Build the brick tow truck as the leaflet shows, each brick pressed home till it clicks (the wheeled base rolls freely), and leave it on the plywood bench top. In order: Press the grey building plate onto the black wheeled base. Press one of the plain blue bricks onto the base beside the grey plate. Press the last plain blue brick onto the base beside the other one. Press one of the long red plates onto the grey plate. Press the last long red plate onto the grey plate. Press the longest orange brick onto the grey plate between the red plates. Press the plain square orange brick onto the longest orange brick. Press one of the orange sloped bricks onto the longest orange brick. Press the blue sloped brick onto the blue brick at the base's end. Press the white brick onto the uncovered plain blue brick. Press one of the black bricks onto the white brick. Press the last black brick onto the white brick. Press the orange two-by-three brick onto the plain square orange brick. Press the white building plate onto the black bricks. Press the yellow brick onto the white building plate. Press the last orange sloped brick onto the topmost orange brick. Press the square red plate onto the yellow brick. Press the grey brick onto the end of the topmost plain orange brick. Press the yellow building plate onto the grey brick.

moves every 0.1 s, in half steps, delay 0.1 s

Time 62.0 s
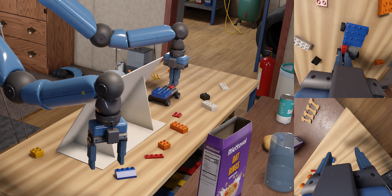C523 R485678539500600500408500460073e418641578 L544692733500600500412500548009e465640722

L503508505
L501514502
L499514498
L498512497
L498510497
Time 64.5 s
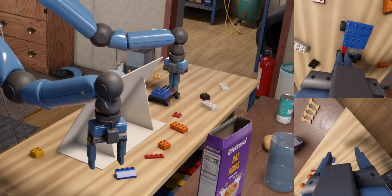C523 R485678539500600500408500460073e418641578 L544697733500600500413500549009e465639722

hold
L498502501
L498500501500500500510
L498498501500500500507
hold
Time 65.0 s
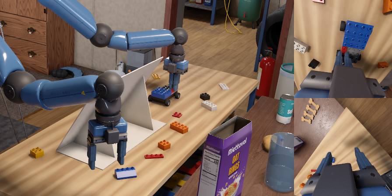C523 R485678539500600500408500460073e418641578 L544697733500600500413500549009e465640722

hold
hold
L500500500
L500498500500500500538
R503502510503506498500 L500484500
R510506520509512495500 L499466498500498500500
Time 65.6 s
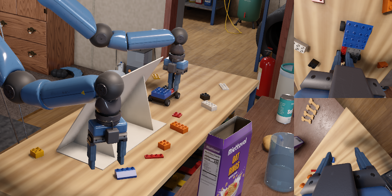C523 R485678539500600500408500460073e418641578 L544697733500600500413500549016e465640722

R515510533514520489500 L495444484500488500500
R521512546520526486500 L490430468500476500500
R524516551524530486500 L486436457500468500500
R526516555527532486500 L485450455500466500500
R527516556528532488500 L490468464500472500500
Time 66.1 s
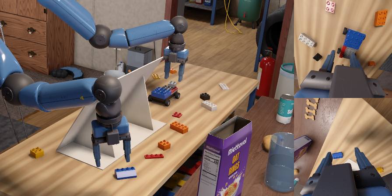C523 R490681549511598514403514480073e416644579 L542683727500600500406500534054e464641720

R527516556529532490500 L494482478498482501500
R529514555530532491500 L497492490498492501500
R527514556530530491500
R527514556533528492500
R526512555534528494500
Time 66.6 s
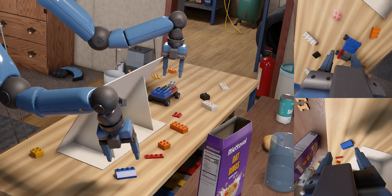C523 R498686564527590534404523516073e413648582 L540678722500600500402500520054e464642717

R525514553535528496500
R526514555535528496500
R526512555536526497500
R526512555537524499500
R526512555536522502500
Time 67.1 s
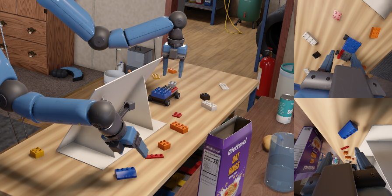C523 R505689579542574552413516547073e410652586 L540678722500600500402500520054e464641717

R525514553535520500500
R529520548525514499500
R530528545514508501500
R525524534507504500500
R515518521
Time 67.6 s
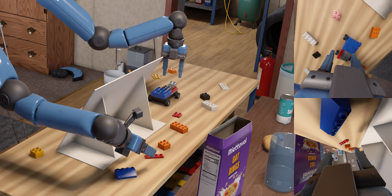C523 R513695593550560563422501562073e411652589 L540678722500600500402500520054e464641717

R506508510
hold
hold
hold
hold
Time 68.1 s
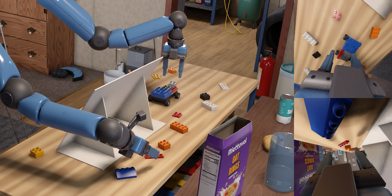C523 R515697596551559563422500563073e412651590 L540678722500600500402500520054e464641717

hold
R509510511
R517520525
R523526535
R527528537
R523524531500502500500
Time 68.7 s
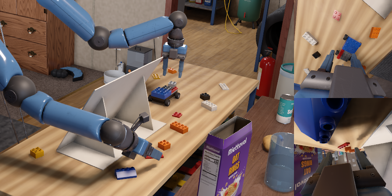C523 R518701601551559563422500563073e415649591 L540678722500600500402500520054e464641717

R515518521500502500460
R509512511500500500460
R504506507499500498460
R501500502500500500460
R500500500500500500460
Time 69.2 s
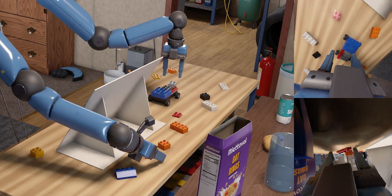C523 R522706606551559563423500563056e420645592 L540678722500600500402500520054e464641717

R500498500500500500460
R498500501500500500467
hold
hold
R491490489
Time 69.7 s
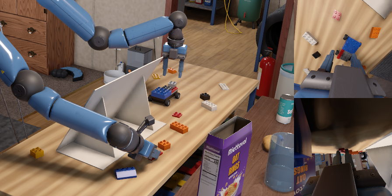C523 R522705606551559563422500563015e420645592 L540678722500600500402500520054e464641717

R477478474
R461466454
R447460439
R435468427500498500500
R428484422500496500500
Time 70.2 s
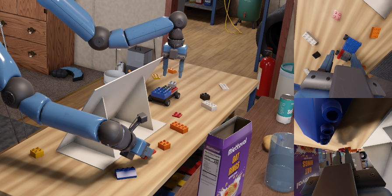C523 R515699597551559562423500563015e411652590 L540678722500600500402500520054e464641717

R426494419
R426496419500496500500
R424498420501494502500
R426496419
R426496419500496500500
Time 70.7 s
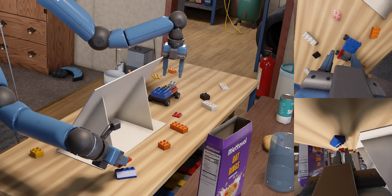C523 R494696575549559564421500561015e400657583 L540678722500600500402500520054e464641717

R426498423500496500500
R434504432500496500500
R449514449500496500500
R483526487
R513534522
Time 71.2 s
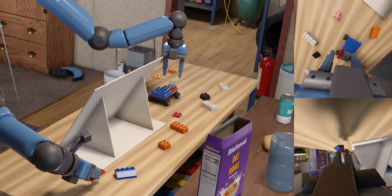C523 R476697556547559566419500558015e394656575 L540678722500600500402500520054e464641717

R523532535
R520524530
R514516520
R507512512
hold
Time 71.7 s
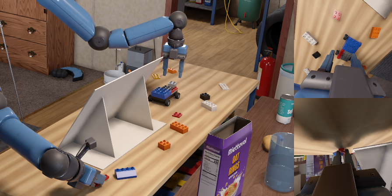C523 R480705562547559566419500558015e395657578 L540678722500600500402500520054e464641717

R501500502
hold
hold
R500500500500500500515
hold
hold
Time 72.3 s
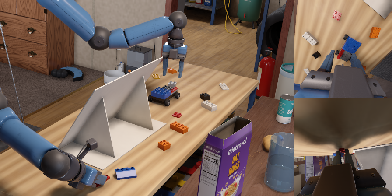C523 R481705563547559566419500558015e396657578 L540678722500600500402500520054e464641717

hold
hold
hold
R497494495500500500508
R489486486
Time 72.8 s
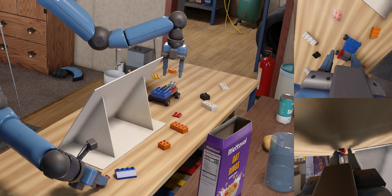C523 R481705563547559566419500558036e396657578 L540678722500600500402500520054e464641717

R483476475497500502500
R479470473491500508500
R483474480482500513500
R495484496477500516500
R504492507474500518500
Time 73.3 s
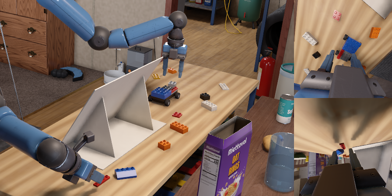C523 R477699557543568559419500558038e394657578 L540678722500600500402500520054e464641717

R507494508472500519500
R507494508472500519500
R505492509473500521500
R504492507475498520500
R506492506474498518500
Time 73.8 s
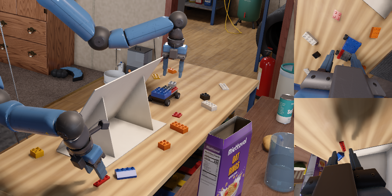C523 R478698559528588539419500558038e397658583 L540678722500600500402500520054e464641717

R504492507472500519500
R504490507472500519500
R504490507472500519500
R504490507473500521500
R503492505476500519500
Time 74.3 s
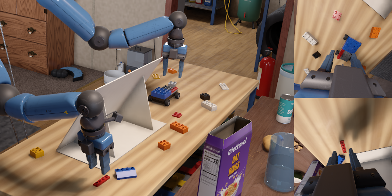C523 R479695561511598514419500558038e403656588 L540678722500600500402500520054e464641717

R502496503480500514500
R500506504486500511500
R501514502491500505500
R500516500497500502500
R498508501498500501500
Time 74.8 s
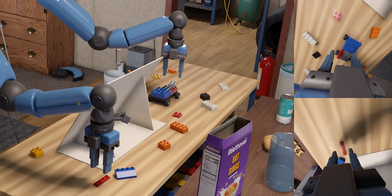C523 R480697562500600500419500558038e408655592 L540678722500600500402500520054e464641717

hold
R500500500
hold
R502510503500498500500
R505528509500494500500
R506540510500494500500
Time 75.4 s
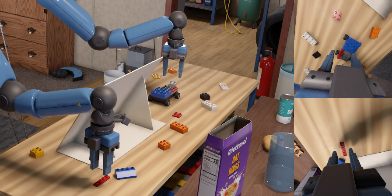C523 R480698562500600500418500558038e408655592 L540678722500600500402500520054e464641717

R504540507500496500500
R502528503500498500462
R500514500
R500504500
hold
